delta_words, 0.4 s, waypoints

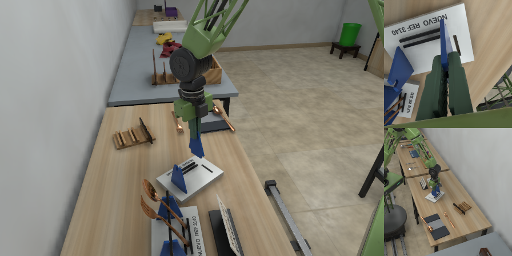R 5 462 646, 4 100 -5, 76 0 65, 5. Base. Camera 582, -1 55 84, 100 1 0

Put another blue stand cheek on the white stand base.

R right 33 down 28 near 23 tipnear 1 ccw 2 close 5 B500500500
